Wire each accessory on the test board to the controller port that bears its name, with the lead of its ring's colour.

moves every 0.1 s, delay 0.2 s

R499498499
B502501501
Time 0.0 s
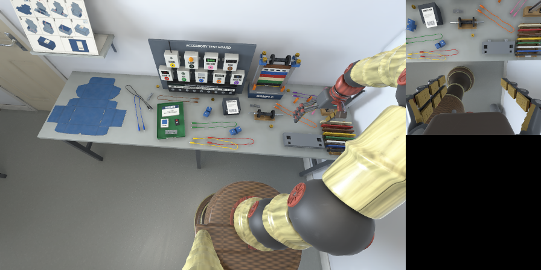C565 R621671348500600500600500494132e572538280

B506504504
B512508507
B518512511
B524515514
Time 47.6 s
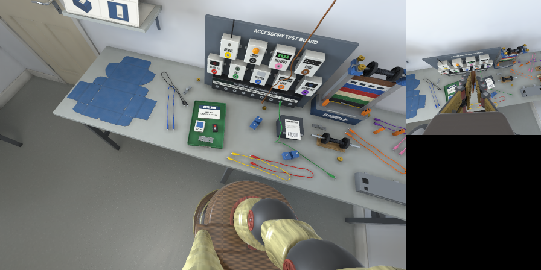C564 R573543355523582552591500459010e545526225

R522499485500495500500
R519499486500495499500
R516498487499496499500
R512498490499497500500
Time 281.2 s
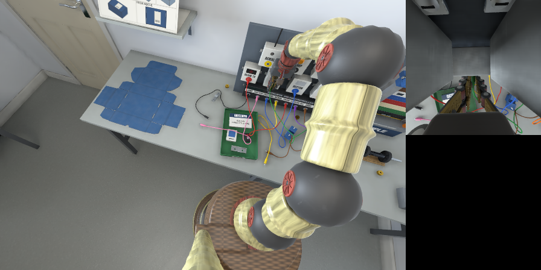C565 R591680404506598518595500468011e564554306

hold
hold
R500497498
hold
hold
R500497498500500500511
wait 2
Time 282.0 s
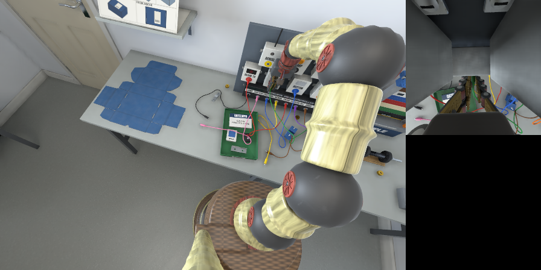C565 R591680403506598518595500468011e564554305

hold
hold
hold
R498495495
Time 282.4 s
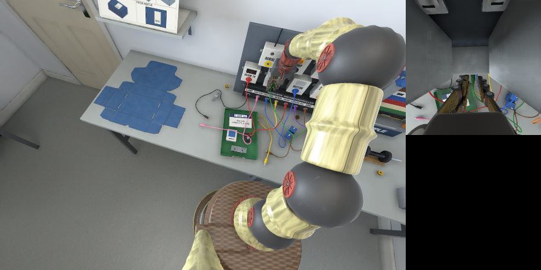C565 R591679403506598518595500468022e564553306

R496487488
R494480478500503500500
R492477468500507500500
R493483464500514500500
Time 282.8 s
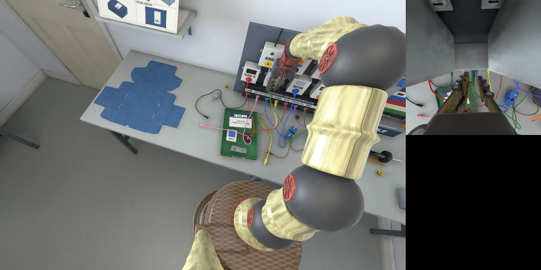C565 R590676400506598518595500468022e563552303

R496493465499521500500
R498502468499525500500
R499504471499526500500
R499504470499526500500
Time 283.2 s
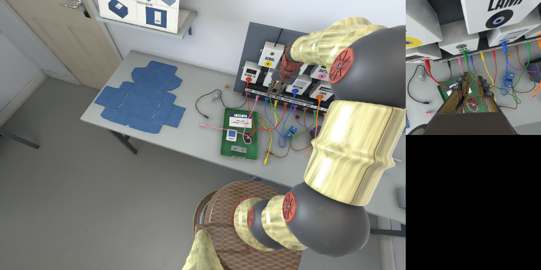C565 R588671389509598517587500451022e559545292

R499504469499526500500
R500504469500526500500
R500504470500527500500
R499505470499527500500
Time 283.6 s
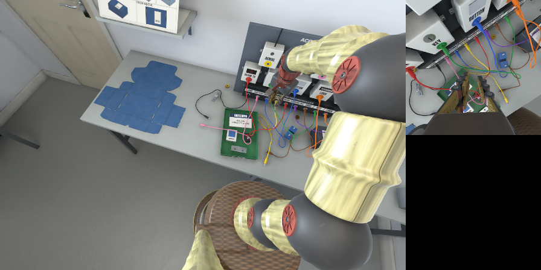C565 R587673376515598512563500422022e557543286

R499504470499526500500
R500504471500526500500
R499505470500527500500
R499504470500527500500
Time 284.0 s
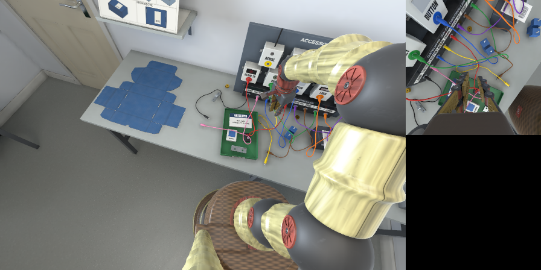C565 R587676363519598505525500403022e556541281

R499505470499526500500
R500506471499526500500
R500507472499526500500
R499507473500526500500
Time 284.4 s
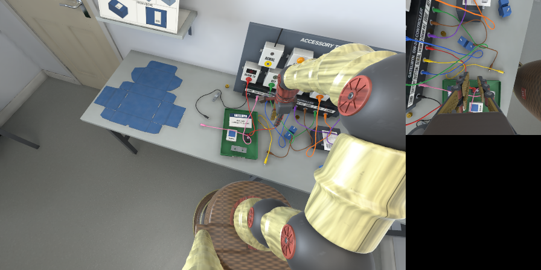C565 R586679351519598498487500401022e555541277

R499509472500526500500
R499509473500526500500
R499509474500526500500
R499511475500526500500
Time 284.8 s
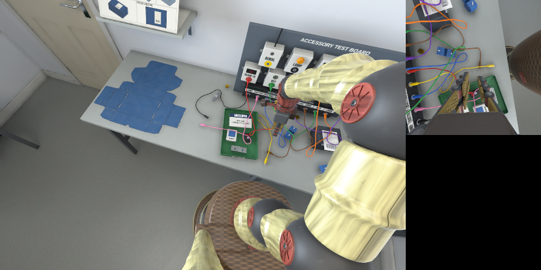C565 R586683340517598491451500413022e555541274

R499513475500526500500
R499513476499526500500
R499514477499526500500
R499516478500526500500
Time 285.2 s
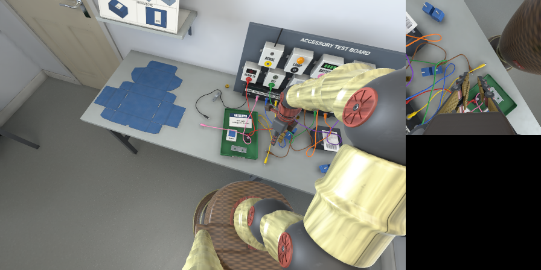C565 R585688330512598486422500437022e556542273

R499517478500526500500
R499518479500526500500
R499520481500526500500
R500520483500524500500
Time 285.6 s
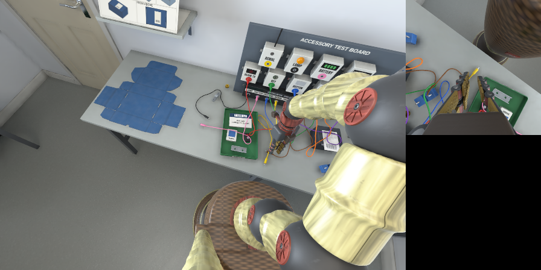C565 R585695321506598482404500471022e558544274

R500518485500522500500
R499514488500518500500
R499510490500513500500
R500506494500508499500
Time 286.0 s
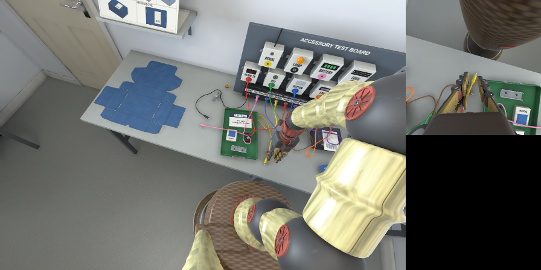C565 R584704314499598481400500505022e561547276

hold
hold
hold
hold
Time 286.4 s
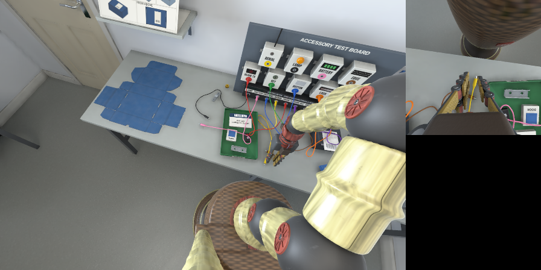C565 R584706313498598481401500515022e563549278

hold
R500499500
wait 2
R500499499
hold
R500500500500500500507
R500504504
R499510508501499500500
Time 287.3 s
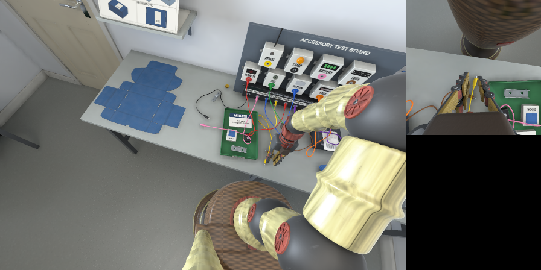C565 R584706313498598481401500514022e563549278

R499517514
R500522517500499500500
R500523514500499500500
R500522507
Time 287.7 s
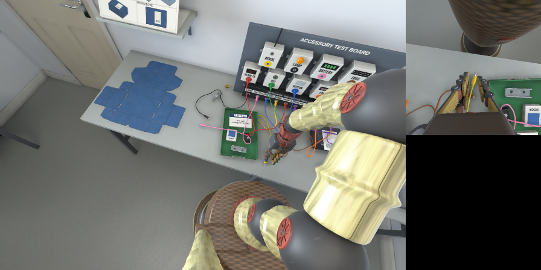C564 R584711316498598481401500513022e564552283

R500518502
R500514499
R500507499
R499502499
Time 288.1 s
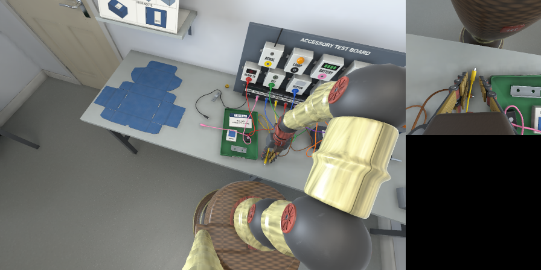C565 R584720320498598480401500513029e567559291

hold
hold
R500502499500499501471
hold
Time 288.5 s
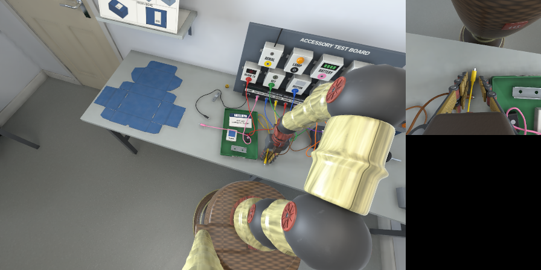C564 R584722321498598481401501513029e567559293

hold
hold
hold
hold
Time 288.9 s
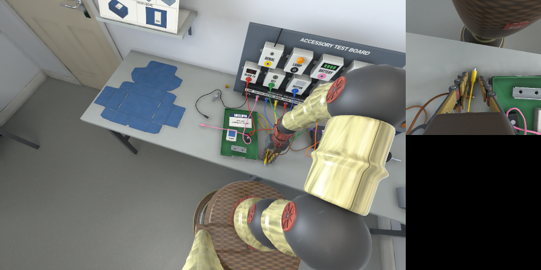C564 R584722321499598481401501512028e567559293

hold
hold
hold
hold
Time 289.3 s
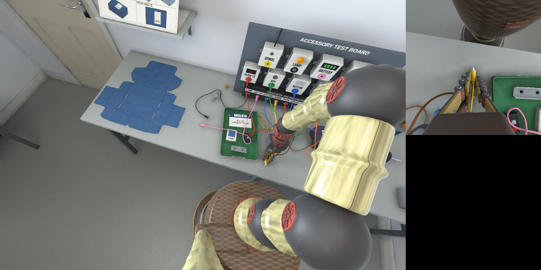C565 R584722321499598481401501512011e567560293

hold
hold
R498490499
R498477499500498501500
R498460500500493500500
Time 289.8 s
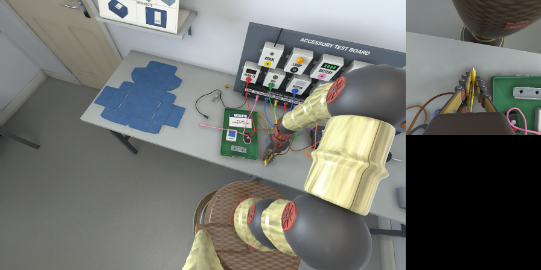C565 R584722321498598482401501512011e567560293

R497451499499487500500
R496448502498480500500
R495451503498475500500
R495454503498473500500
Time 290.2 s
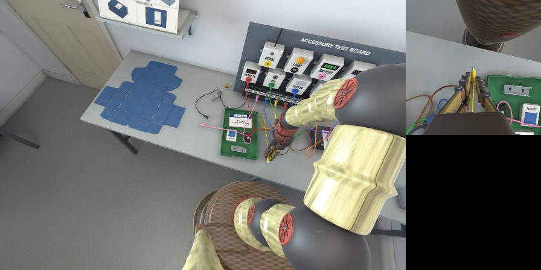C565 R583709320500598481400501502011e563551283

R495456502498473500500
R495458504498472500500
R495459505498472500500
R495459507498473500500
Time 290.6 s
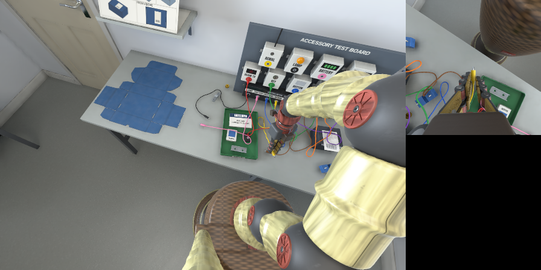C565 R582692322507598481404501471011e555542271

R494460509499473500500
R493461511499473500500
R493462513499473499500
R493463515499473499500
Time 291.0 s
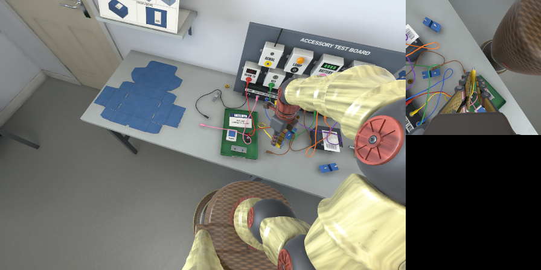C565 R579675325515597483423501436011e551537260

R493464516499473499500
R493464518499473500500
R493464520500473500500
R492465521500473499500
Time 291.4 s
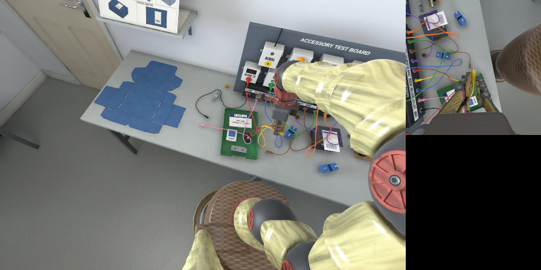C564 R576658332523597490458500409011e548533252

R492466522500473499500
R493468523500473499500
R494471524500473499500
R494474526501473499500
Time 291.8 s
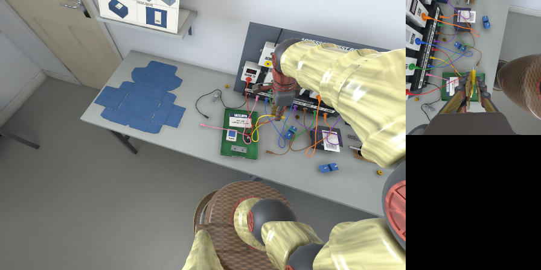C564 R572644341527596499497500400011e547531247

R495476528501473499500
R496480529501472499500
R497484530501472499500
R498488532501473499500
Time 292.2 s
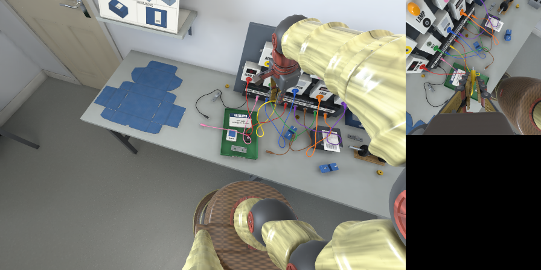C564 R570634351527596508530500405011e547530247

R499492534501473500500
R501498538502473500500
R503504540502473500500
R504512543502474499500
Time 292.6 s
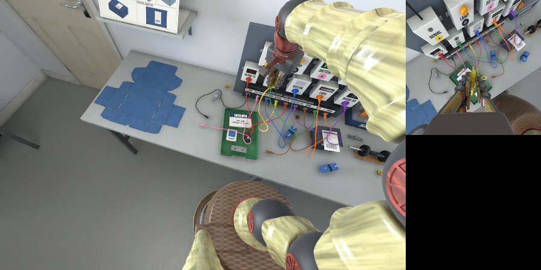C564 R569628364523596518565499424011e548530253

R506517544502475499500
R507523542502480500500
R508525537502486500500
R508528531502492500500
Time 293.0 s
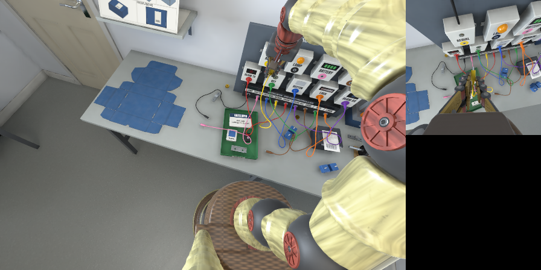C565 R570632384514595527591499458011e550532267

R508527525502496500500
R507524519
R506519514
R503511506
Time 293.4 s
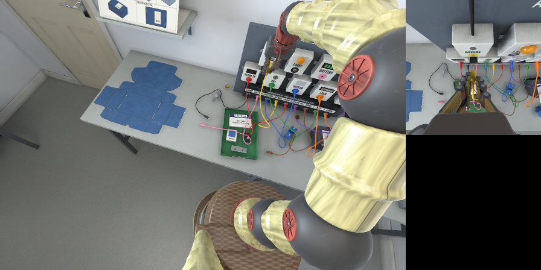C565 R573644398509595530596500471011e552536281

R501503501500500500500
R500498498
hold
hold
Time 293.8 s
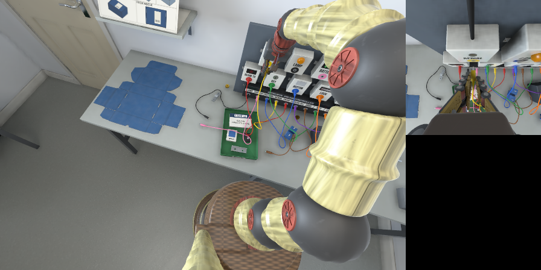C565 R574650402509595531596500471011e553539286

R502499503500501500500
R504498508499502500500
R504497509
R504497508
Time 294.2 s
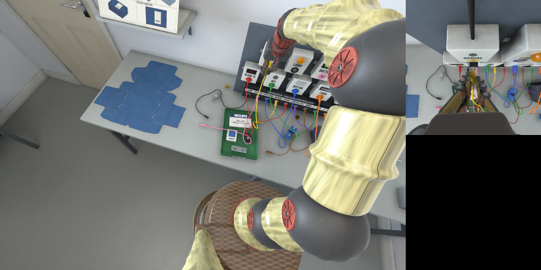C565 R574649402509595531596500471011e554539287

R503497506
R503496505
R502496504
hold
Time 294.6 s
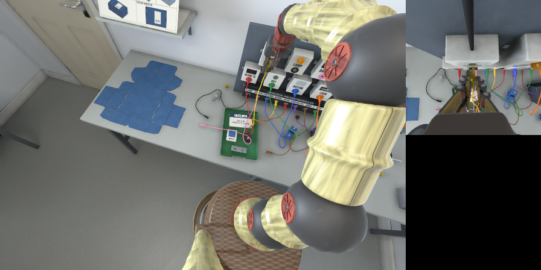C565 R576649406510595529595499470011e554540290

hold
R503497505502500500500
R504496508503500500500
R504496509
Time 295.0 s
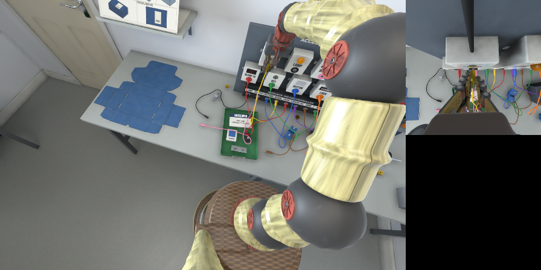C565 R576649407510595528595499470011e555541292

R504496510
R504495511
R505495511504500499500
hold
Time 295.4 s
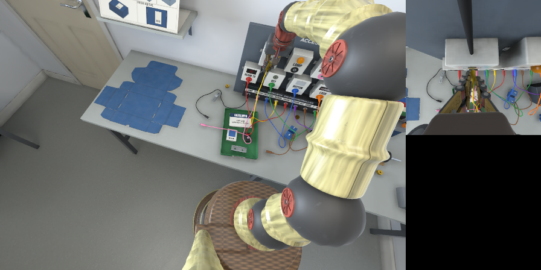C564 R577649408509595528595500470011e555542295

R503497506
R501498501502500500500
R500499497501500500500
R500499496
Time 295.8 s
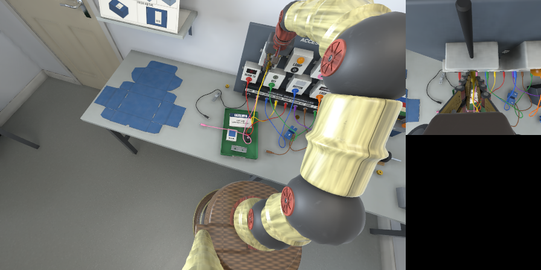C564 R577649410509595529595500470011e556542295

hold
hold
R500499497499500500511
hold
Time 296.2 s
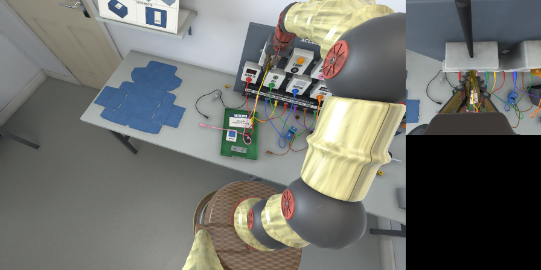C565 R577649408510595530595500470011e555541292

hold
hold
hold
hold
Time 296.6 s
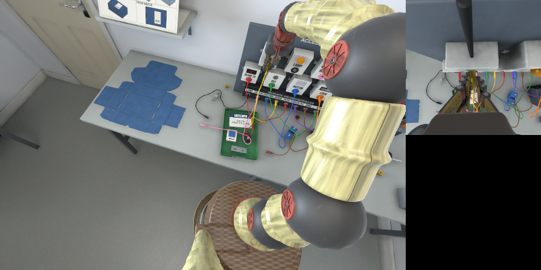C565 R577649408510595530595500470011e555541291

hold
hold
R499495495
R497488487
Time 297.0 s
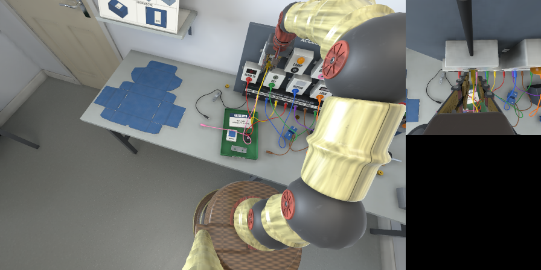C565 R577649408510595529595500470022e555541292

R491483478500503500500
R483482470500507500500
R475493472499513501500
R468511481498520501500
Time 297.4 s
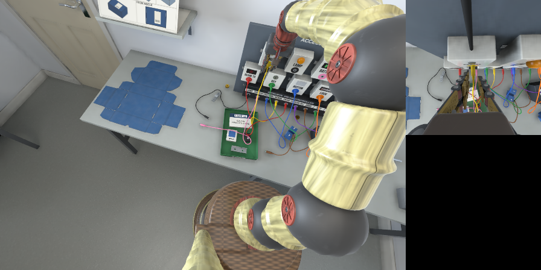C565 R575646403510595529595500468022e553539286

R465526490498525501500
R463531493498526501500
R464529492498526501500
R464528491499527502500
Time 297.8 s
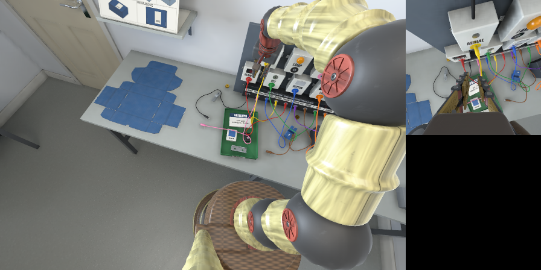C565 R562649396516596525584500445022e548538284

R464528490499527502500
R465528491499527502500
R465529492499526502500
R466531491500526502500
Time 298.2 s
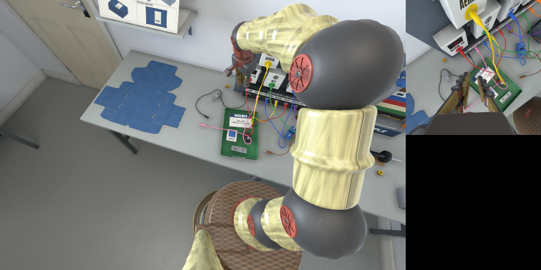C565 R549660393522596517561500421022e542542291

R466530491500526503500
R467530491500527503500
R468532492500527503500
R470534493500526502500
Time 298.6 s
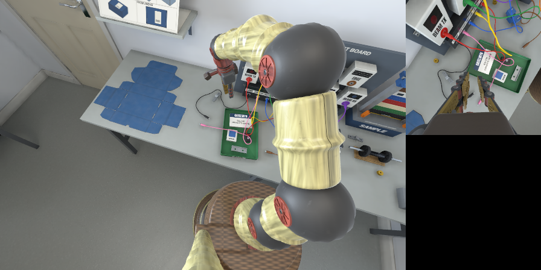C565 R534673390525597507527500404022e535549300

R471534493500526502500
R472535493501526502500
R476534494501525503500
R480532494501522503500
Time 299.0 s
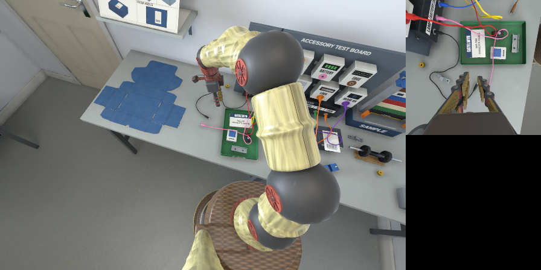C565 R519689387522597496484500401022e528558309

R485526496501518502500
R489519496501513501500
R493510498501508501500
hold
